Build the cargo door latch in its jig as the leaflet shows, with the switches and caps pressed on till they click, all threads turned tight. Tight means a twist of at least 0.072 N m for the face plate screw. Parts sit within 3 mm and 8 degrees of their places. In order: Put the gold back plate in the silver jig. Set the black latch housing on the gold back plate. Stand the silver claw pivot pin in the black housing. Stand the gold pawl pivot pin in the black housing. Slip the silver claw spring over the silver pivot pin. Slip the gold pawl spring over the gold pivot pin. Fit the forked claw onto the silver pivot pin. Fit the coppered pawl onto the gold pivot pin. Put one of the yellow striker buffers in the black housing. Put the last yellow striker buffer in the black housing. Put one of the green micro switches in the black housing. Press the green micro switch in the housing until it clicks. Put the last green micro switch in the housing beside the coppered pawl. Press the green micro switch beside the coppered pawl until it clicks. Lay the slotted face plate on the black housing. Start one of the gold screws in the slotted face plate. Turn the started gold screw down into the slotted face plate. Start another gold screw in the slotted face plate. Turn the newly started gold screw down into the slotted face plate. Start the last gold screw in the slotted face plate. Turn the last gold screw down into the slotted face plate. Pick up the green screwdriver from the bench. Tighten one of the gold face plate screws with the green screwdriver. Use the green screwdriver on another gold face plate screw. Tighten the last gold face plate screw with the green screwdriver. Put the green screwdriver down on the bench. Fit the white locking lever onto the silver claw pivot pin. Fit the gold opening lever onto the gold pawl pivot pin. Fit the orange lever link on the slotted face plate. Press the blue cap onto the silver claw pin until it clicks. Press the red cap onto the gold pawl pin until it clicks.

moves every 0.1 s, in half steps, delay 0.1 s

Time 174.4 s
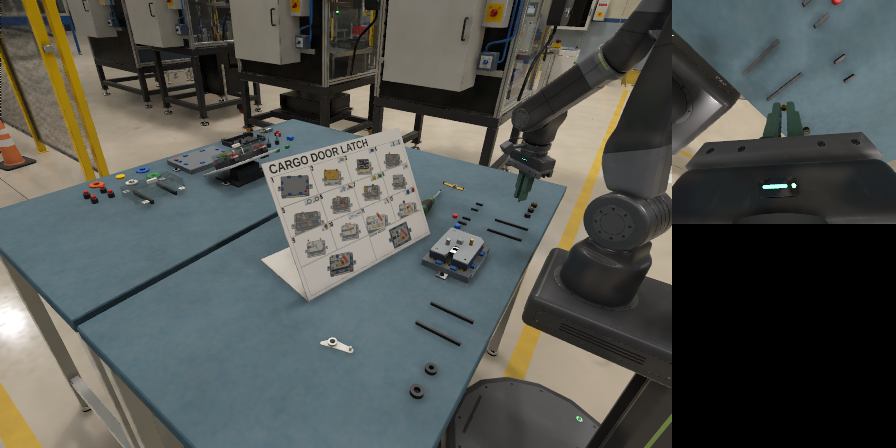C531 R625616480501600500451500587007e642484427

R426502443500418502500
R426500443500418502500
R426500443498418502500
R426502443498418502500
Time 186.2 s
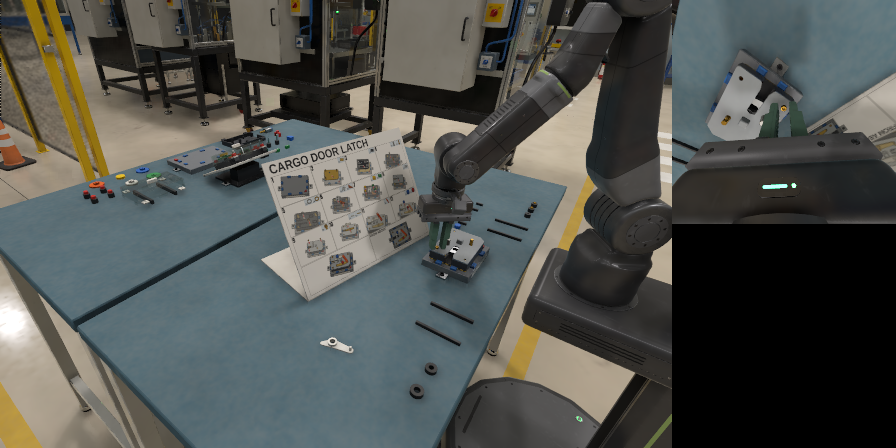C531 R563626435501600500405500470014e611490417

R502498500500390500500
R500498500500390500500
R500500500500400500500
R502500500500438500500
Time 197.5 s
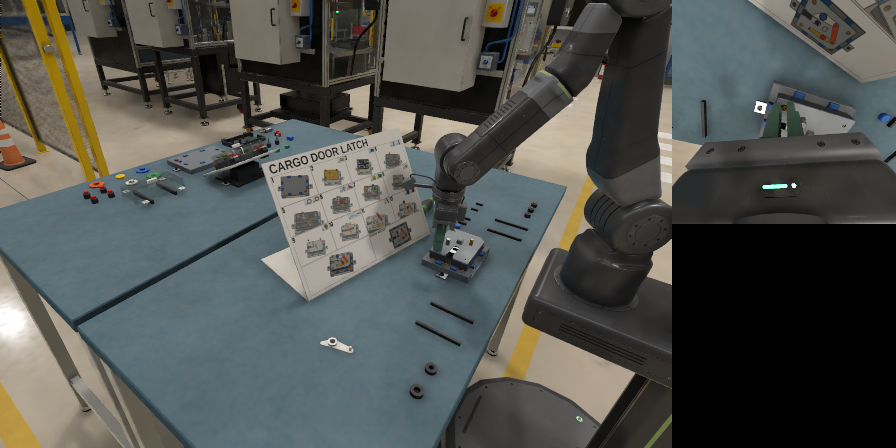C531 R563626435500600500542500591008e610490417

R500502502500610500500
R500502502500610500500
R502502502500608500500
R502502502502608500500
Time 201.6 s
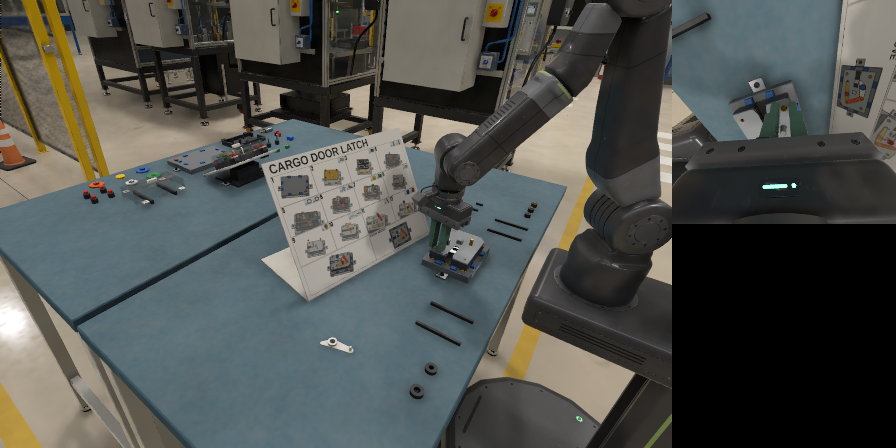C531 R562626435500600500428500570014e610490417

R502498500500390500500
R502500500500390500500
R502500500500392500500
R502500500500392500500
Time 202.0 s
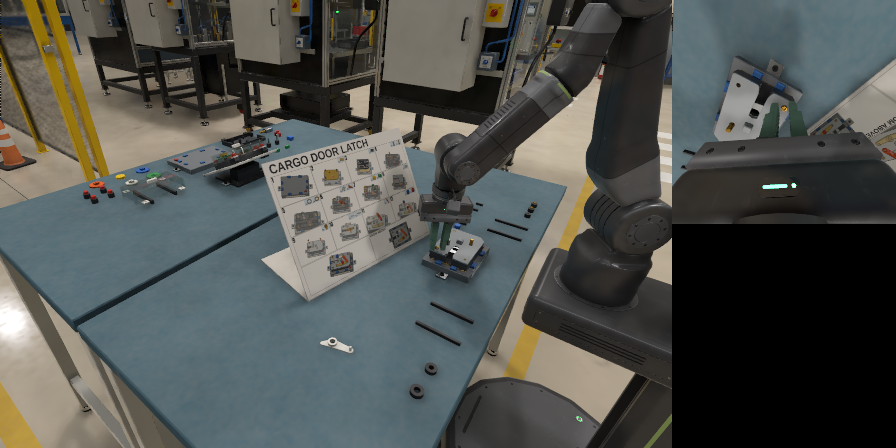C531 R563626435500600500401500484014e610490417

R500498500500392500500
R500498500500392500500
R502500502500390500500
R502500502500394500500
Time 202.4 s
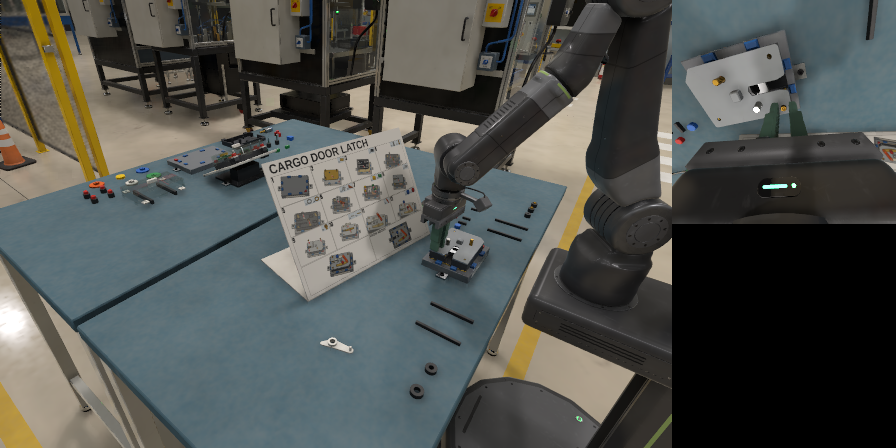C531 R562626435500600500446501416014e610490417

R502500500500428500500
hold
hold
R502498500498500500486
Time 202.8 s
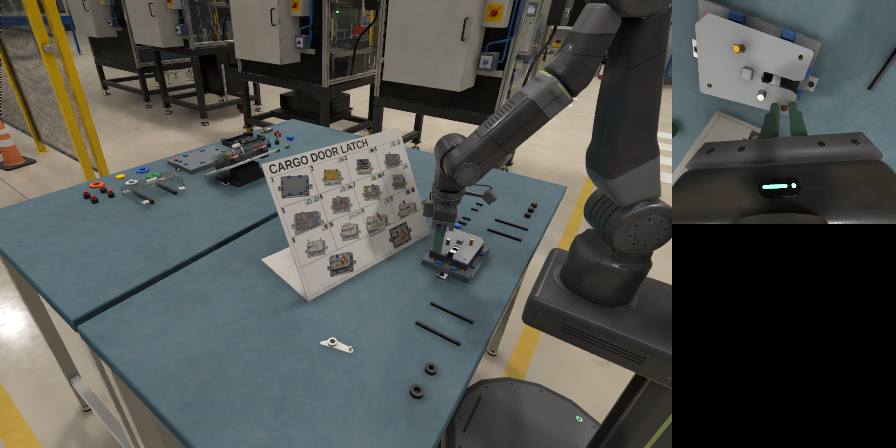C531 R563626435500600501475501403013e610490417

hold
hold
hold
R500500500500504502500
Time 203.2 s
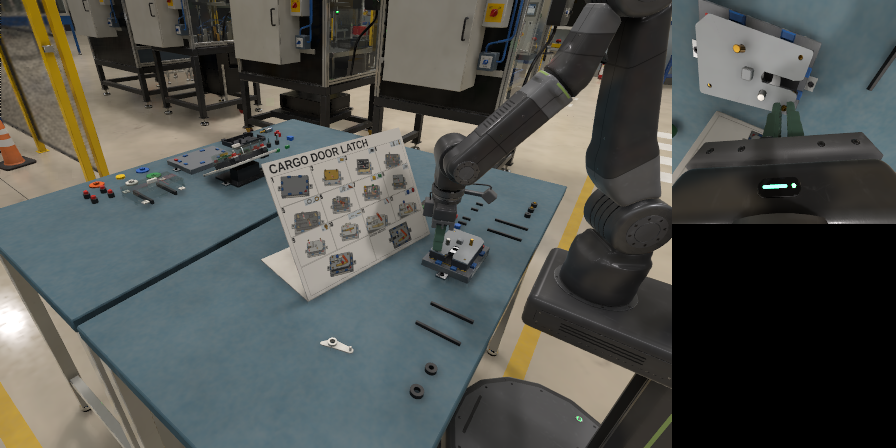C531 R563626435501600500475500403007e610490417

R502500500500538502500
R502502500500580500500
R502502500500602498500
R502502500500608498500
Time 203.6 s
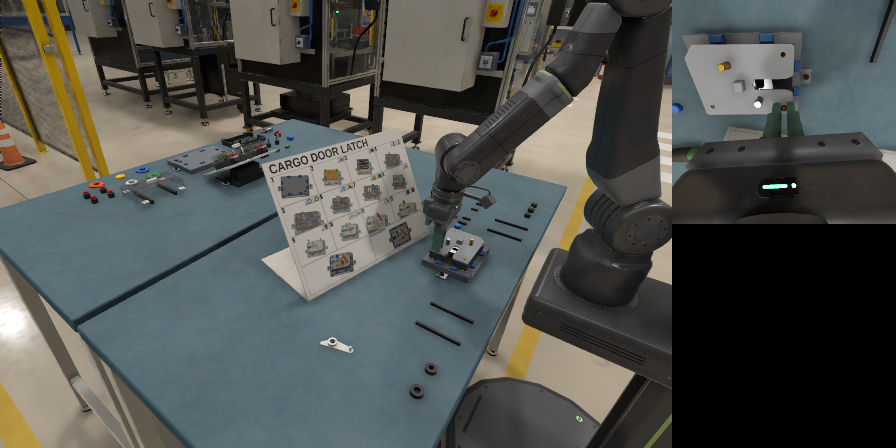C531 R563626435500600500431500427008e610490417

R502502500500610500500
R502502500500610500500
R502502500500610500500
R502502500500610500500
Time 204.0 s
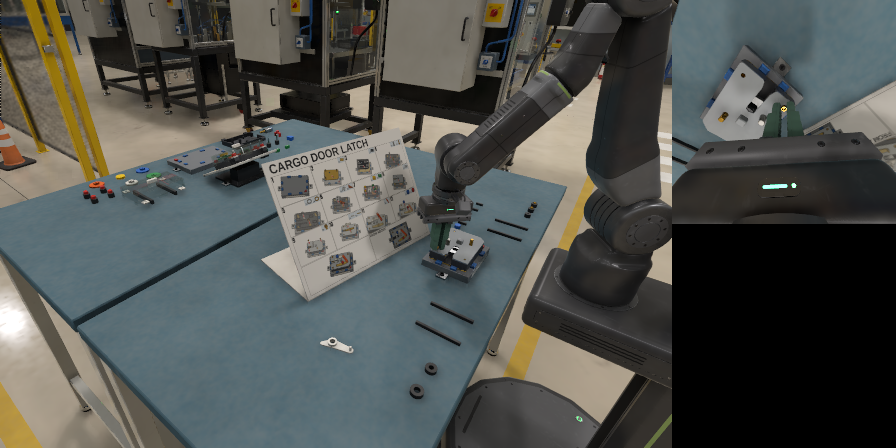C531 R562626435500600500400500492008e610490417

R502502500500608498500
R502502500500608498500
R502502500500610500500
R502502500500610500500
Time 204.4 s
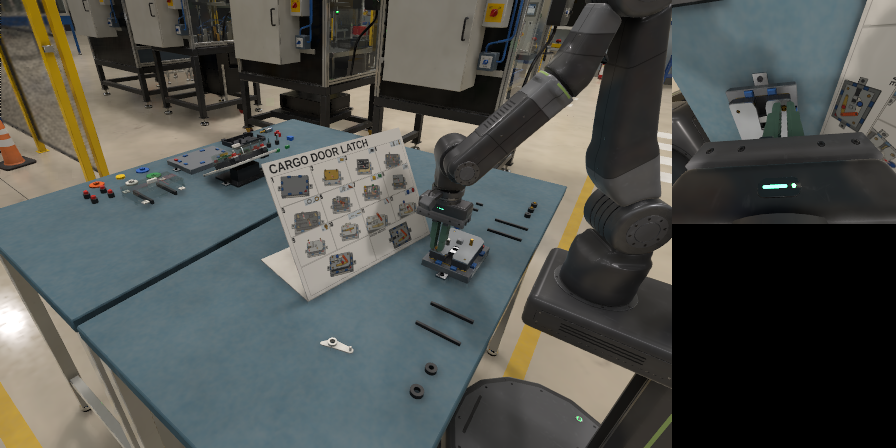C531 R562626435500600500434500575008e610490417

R502502500500610500500
R502502500500610500500
R502502500500608500500
R502502500500608500500
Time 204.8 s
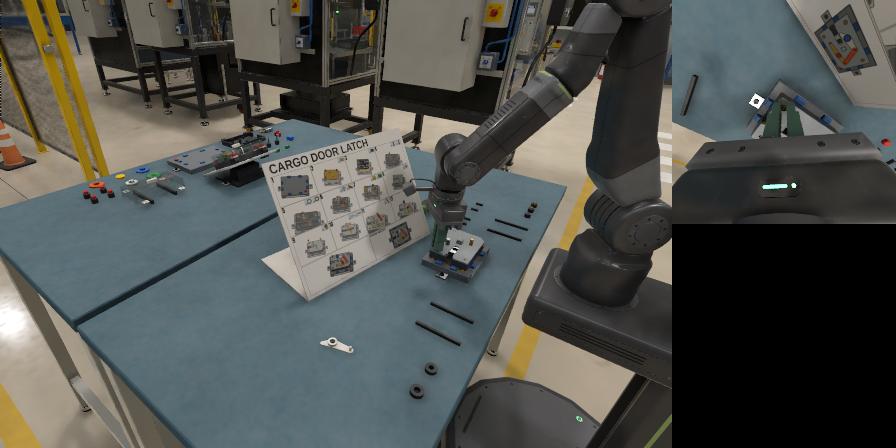C531 R562626435500600500502500600008e610490417

R502502500500610500500
R502502500498610500500
R502502500498610500500
R502502500500610500500
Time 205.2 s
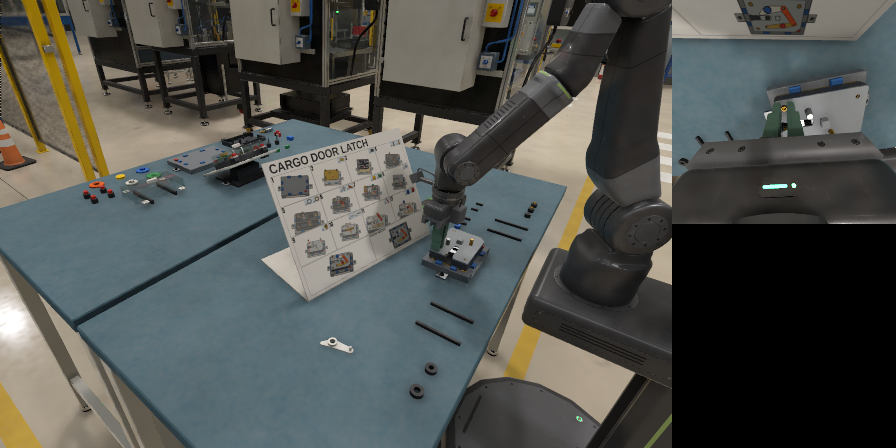C531 R562626435500600500575500566008e610490417

R502502500500608500500
R502502500500608500500
R502502500500610500500
R502502500500610500500
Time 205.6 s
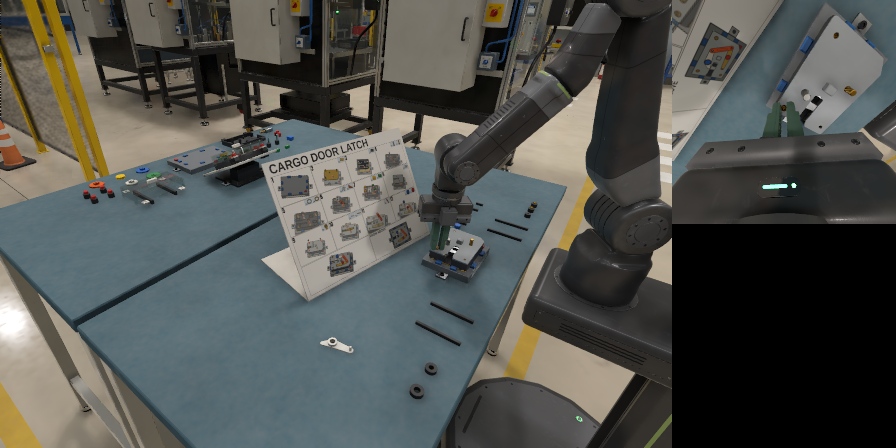C531 R562626435500600500598500479008e610490417

R502502500500610500500
R502502500500610500500
R502502500500608500500
R502502500500606500500
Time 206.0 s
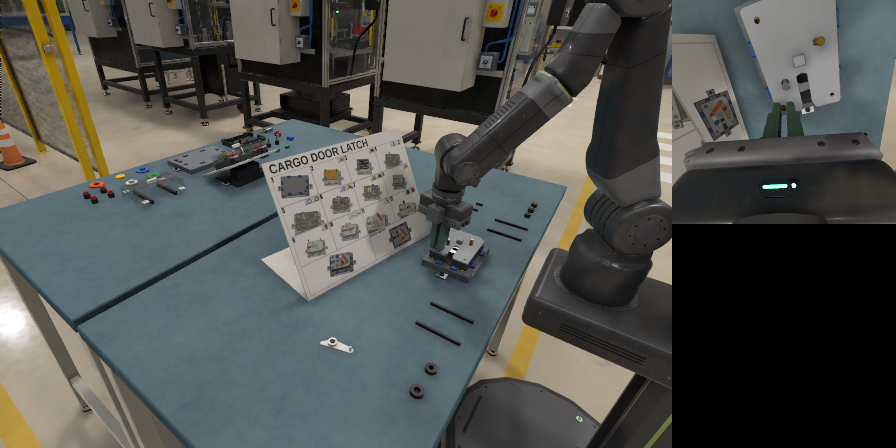C531 R563626435500600500559500419008e610490417

R502502500500572500500
R502500500500528500500
hold
hold
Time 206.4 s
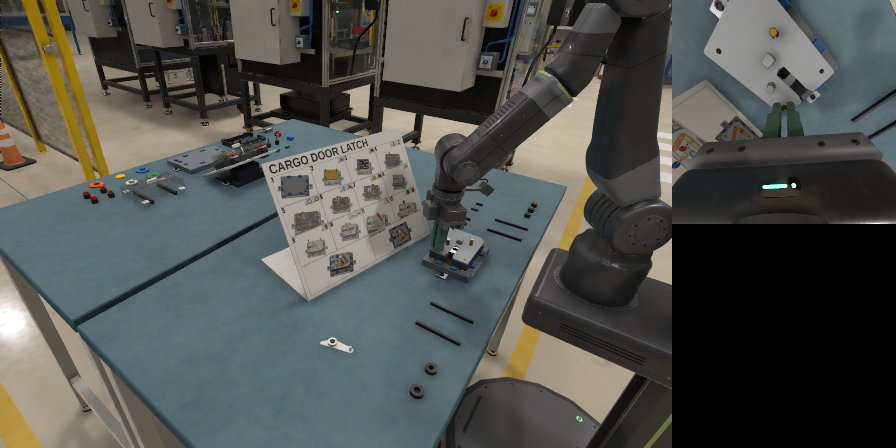C531 R563626435500600500520500402008e610490417

R502500500500500500510
R502500500500500500506
hold
hold
R500500500500484500500
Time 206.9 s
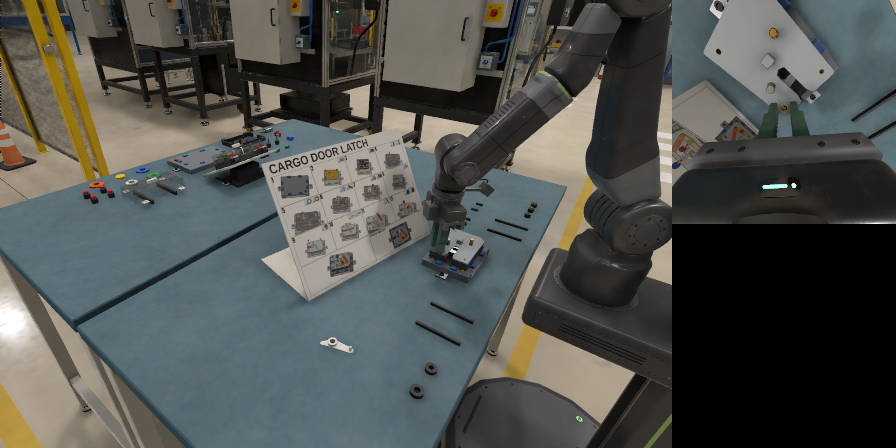C531 R563626435500600500520500402013e610490417

R500498500500444500500
R502498500500412500500
R502498500500402500500
R502500500500400500500
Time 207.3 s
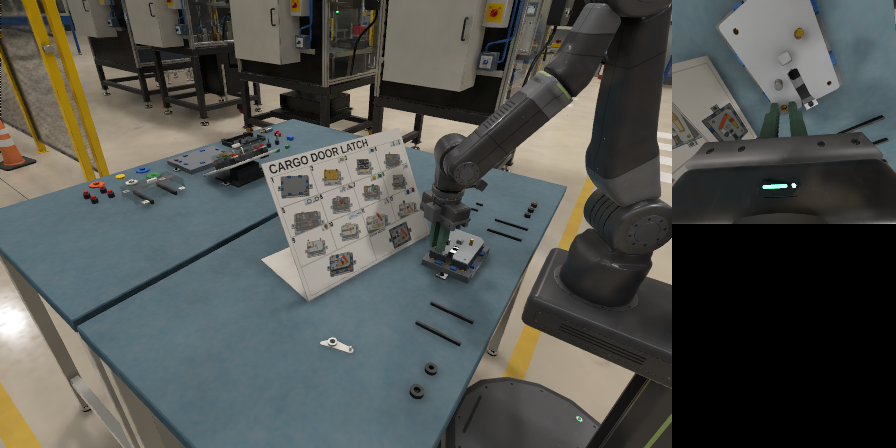C531 R563626435500600500563500422014e610490417

R500500500500400500500
R502500500500400500500
R502498500500400500500
R502498500500400500500
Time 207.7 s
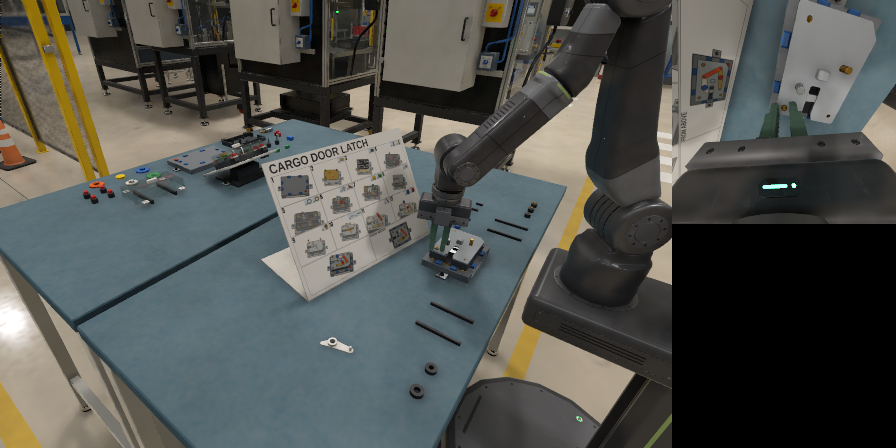C531 R563626435500600500599500487014e610490417

R502500500498400500500
R502500502498400500500
R500498502500400500500
R500498500500398500500
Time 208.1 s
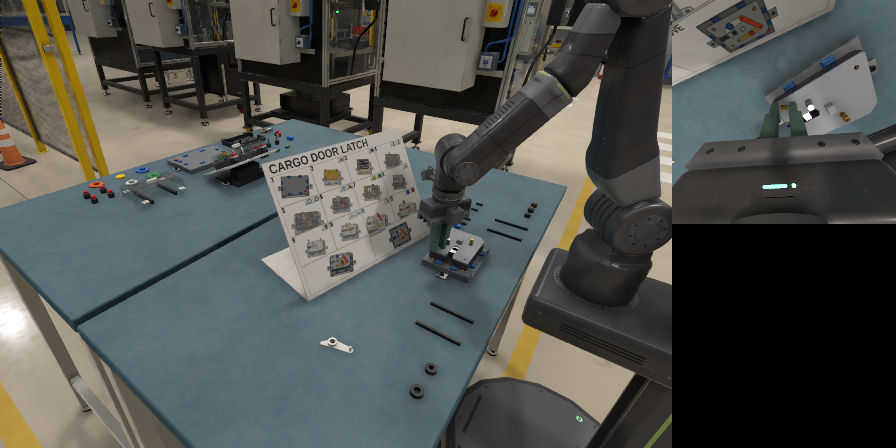C531 R563626435500600500580500559014e610490417

R502500498500398500500
R502500500500400500500
R502500500500400500500
R502500500500416500500
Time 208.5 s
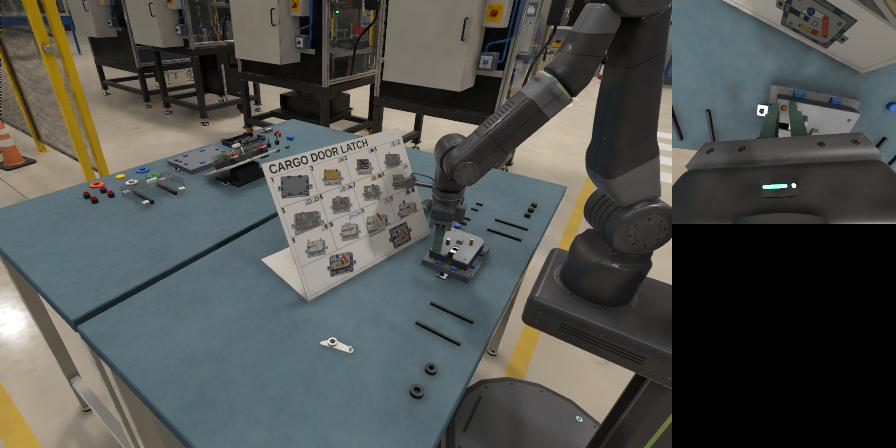C531 R562626435500600500516500599014e610490417

R502498500500456500500
R502498500500488500500
hold
R500500500500500500486
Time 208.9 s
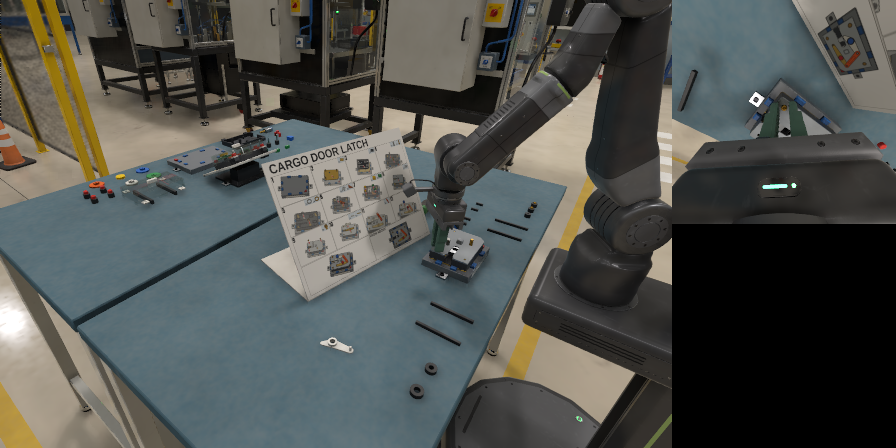C531 R562626435500600500486500599014e610490417

hold
hold
hold
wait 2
R502500502500516502500
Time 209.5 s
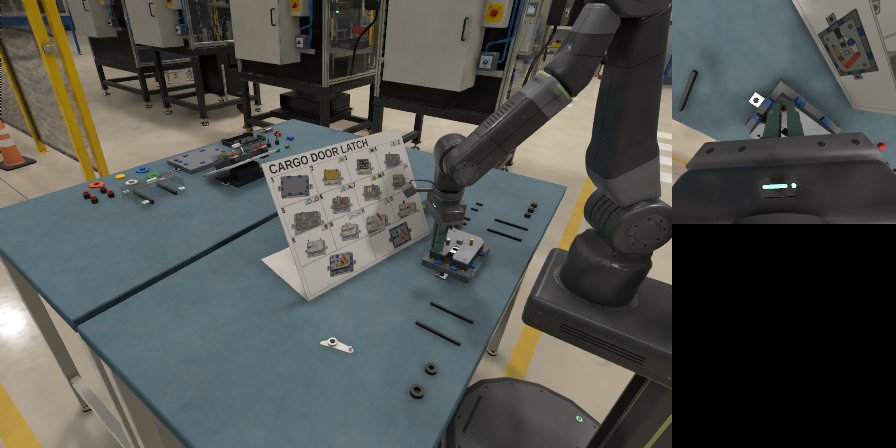C531 R562626435501600500486500599007e610490417

R502500502500556502500
R502500500500588500500
R502500500500598498500
R502500500500600500500
